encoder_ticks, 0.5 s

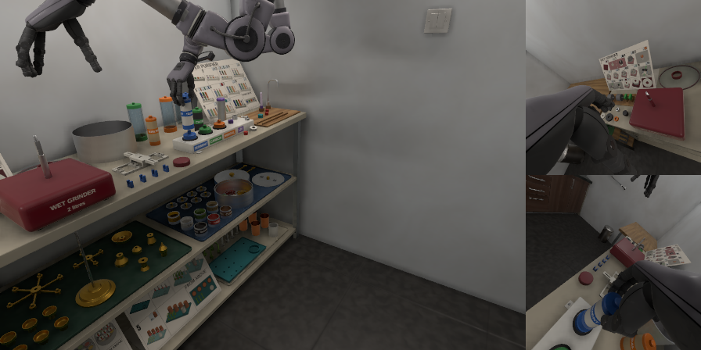R joints -14 0 116 29 -78 -52, 352 -184 1006, 0 0 -100, 61 79 0, 35, tips 15 22 124, 23 71 125, 5 72 125, -12 43 56, -28 39 52. L joints 19 3 107 3 -89 1, 553 286 1184, 0 0 -100, -100 0 0, 96, tips 15 12 123, 26 -105 124, 5 -106 125, -16 -106 122, -40 -102 103. Torso joints 716. Base. Camera 276 1037 1252, -15 -89 -42, -98 18 -3
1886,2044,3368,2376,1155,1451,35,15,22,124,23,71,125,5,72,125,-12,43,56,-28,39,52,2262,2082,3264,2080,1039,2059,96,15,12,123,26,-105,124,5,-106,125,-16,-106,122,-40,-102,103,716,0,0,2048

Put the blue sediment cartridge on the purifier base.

1886,2041,3357,2376,1162,1446,20,16,39,120,22,63,123,5,63,122,-12,43,56,-28,40,51,2262,2082,3264,2081,1039,2059,96,15,12,123,26,-105,124,5,-106,125,-16,-106,122,-40,-102,103,716,0,0,2048
